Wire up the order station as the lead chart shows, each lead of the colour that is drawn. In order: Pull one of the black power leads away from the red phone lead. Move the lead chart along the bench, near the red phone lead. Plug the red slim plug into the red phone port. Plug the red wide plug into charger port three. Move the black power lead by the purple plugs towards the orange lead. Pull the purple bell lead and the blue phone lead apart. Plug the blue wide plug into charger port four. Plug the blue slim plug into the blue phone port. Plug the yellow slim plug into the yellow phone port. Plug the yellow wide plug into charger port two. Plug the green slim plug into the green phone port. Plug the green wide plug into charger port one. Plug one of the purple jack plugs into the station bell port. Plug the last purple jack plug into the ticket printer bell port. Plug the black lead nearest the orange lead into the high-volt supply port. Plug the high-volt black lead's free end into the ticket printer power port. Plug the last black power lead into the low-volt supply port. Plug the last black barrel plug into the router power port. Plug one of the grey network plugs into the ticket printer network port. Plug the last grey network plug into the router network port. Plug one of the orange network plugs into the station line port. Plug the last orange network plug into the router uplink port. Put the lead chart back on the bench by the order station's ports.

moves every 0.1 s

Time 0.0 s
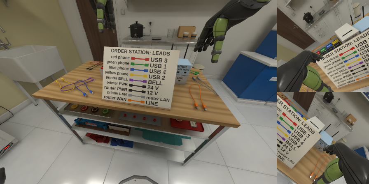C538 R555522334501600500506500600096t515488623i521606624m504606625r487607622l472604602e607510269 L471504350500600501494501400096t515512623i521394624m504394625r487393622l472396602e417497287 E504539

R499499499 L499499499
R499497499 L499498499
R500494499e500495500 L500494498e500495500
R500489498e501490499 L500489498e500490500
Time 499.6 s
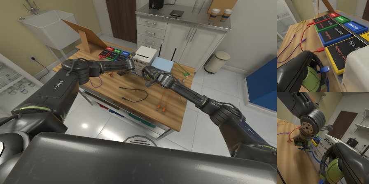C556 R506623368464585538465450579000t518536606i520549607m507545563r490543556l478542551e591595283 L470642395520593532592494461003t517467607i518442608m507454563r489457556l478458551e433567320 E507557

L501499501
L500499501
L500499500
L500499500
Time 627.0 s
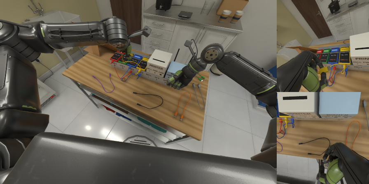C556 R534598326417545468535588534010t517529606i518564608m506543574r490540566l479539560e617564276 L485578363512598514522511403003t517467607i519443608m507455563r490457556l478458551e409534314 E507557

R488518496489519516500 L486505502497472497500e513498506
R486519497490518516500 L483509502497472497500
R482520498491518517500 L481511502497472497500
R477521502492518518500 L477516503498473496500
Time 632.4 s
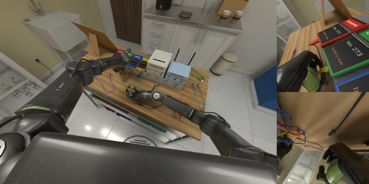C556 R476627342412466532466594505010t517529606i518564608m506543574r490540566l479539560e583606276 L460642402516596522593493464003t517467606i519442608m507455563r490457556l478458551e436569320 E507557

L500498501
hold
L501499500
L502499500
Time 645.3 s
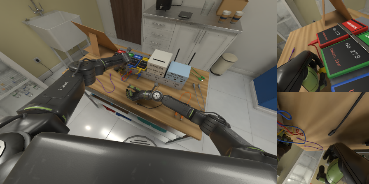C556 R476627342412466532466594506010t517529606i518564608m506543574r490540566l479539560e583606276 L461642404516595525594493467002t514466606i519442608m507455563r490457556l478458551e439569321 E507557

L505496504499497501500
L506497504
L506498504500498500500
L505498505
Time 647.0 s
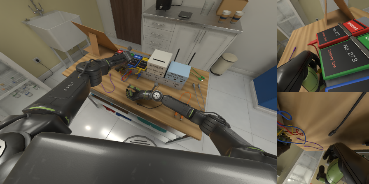C556 R476627342412466532466594505010t517529606i518564608m506543574r490540566l479539560e583606276 L462642405515596525596493472002t513466606i519442608m507455563r490457556l478458551e446570320 E507557

L500498498
hold
hold
L501498500t506479487i504521486
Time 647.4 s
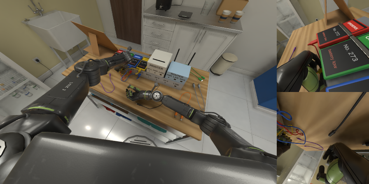C556 R476627342412466532466594505010t517529606i518564608m506543574r490540566l479539560e583606276 L462642404515596525596493472002t514466606i519442608m507455563r490457556l478458551e444570320 E507557

Lt505485492i503515491m500500502r500501502l500501501
Lt504496498i500502497m500502507r500503504l501502506
Lt503506500i499492499m500500508r500502508l501502505
Lt503508501i499491500m500499507r500501507l500501503
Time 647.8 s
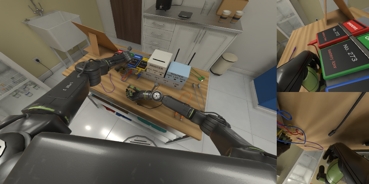C556 R476627342412466532466594505010t517529606i518564608m506543574r490540566l479539560e583606276 L462642404515596525596493472007t516469606i518438607m507456570r490460562l479460556e445570320 E507557

Lt503508501i499491500m500500502l500500502
Lt501504500i499496500m500501504r500500502
Lt500500499r500500501l500500502
L499497498l500500502
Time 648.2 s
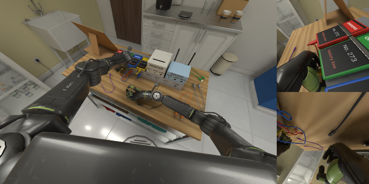C556 R476627342412466532466594505010t517529606i518564608m506543574r490540566l479539560e583606276 L462641404515596525596493472015t517474606i517432607m507457574r490460566l478461558e445570320 E507557

L498491496
L497485493i500500501
L493485488l501500501
L491488483i500501500
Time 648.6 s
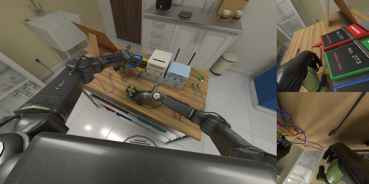C556 R476627342412466532466594505010t517529606i518564608m506543574r490540566l479539560e583606276 L460637401514596525596493472014t517473606i517432608m507457575r490460566l479461559e437567320 E507557

L490490479
L490490478e472490497
L490490479
L491491480
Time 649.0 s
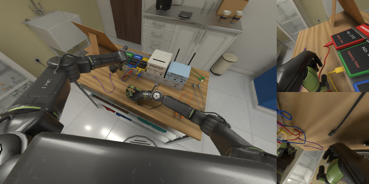C556 R476627342412466532466594505010t517529606i518564608m506543574r490540566l479539560e583606276 L456633392515596525596493472013t517473606i517433608m507457575r490460566l479461559e424563319 E507557

L493493483
L495494486
L497496492
hold
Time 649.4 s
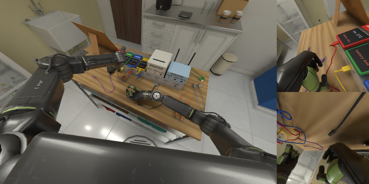C556 R476627342412466532466594505010t517529606i518564608m506543574r490540566l479539560e583606276 L454631388515596525596493472013t517473606i517433608m507457575r490460566l479461559e418562317 E507557

hold
hold
R508491496503499497500 L500491496
R517483493506499494500 L498484493
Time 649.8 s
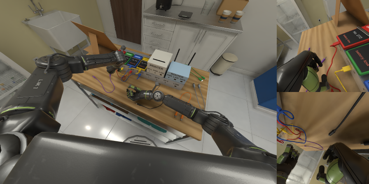C556 R479625341410468531469595508010t517529606i518564608m506543574r490540566l479539560e585605276 L454629387515596525596493472013t517473606i517433608m507457575r490460566l479461559e417561317 E507557

R528475491509498490500 L496479491
R534470488512497488500 L496478490500500499500t500498500
R539466486514497486500 L495476489499501499500t501496499i501504499m500500499r500500499l500500499e485486495
R542467484514497485500 L494476487498502499500t500498500i500503500r500500501l500501500e484486494
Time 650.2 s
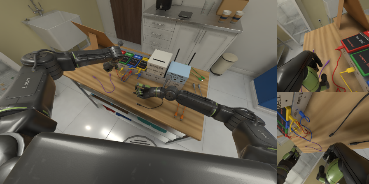C556 R494613336405481523486596525010t517529606i518564608m506543574r490540566l479539560e602592276 L451620383516596524595491471010t518471606i518435607m507457574r490460566l479461559e411556315 E507557

R545472483515496483500 L491476485498503498500t500495498i501506498m500500498r500500499l500500499e481486492
R547478482515495481500 L489476482498505496500t500501501i500500501m499500500r500500501l500500501
R548485482515495480500 L486476478497508494500t501496499i501504499m500500499r500500499l500500499
R549491482515495480500 L483477474496511493500t500502501i499498501m500500501r500500501l500500501
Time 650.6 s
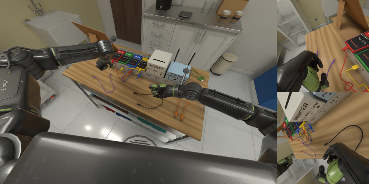C556 R515606329401504515511588545010t517529606i518564608m506543574r490540566l479539560e618578267 L446610374524595519591484462006t518468605i518438607m506457573r490460566l479461559e400551309 E507557

R550495481514494479500 L480483470496512493500
R550496481513494478500 L479488468498513493500
R549497482512494477500 L479493466500514494500i500499500
R550496482512494477500 L479496465501514495500
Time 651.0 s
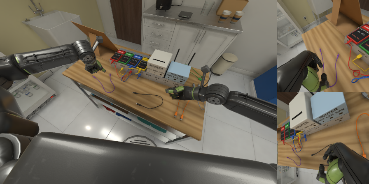C556 R537605322407534511533570563010t517529606i518564608m506543574r490540566l479539560e628564252 L438605360536593511580475445009t518471606i518435608m506457574r490460566l479461560e383549294 E507557

R549496481511494477500 L479498465502514497500
R549496481510494476500 L479498465503514498500
R549496481509494476500 L479497465504515499500
R549496482508494476500 L479496465505515501500
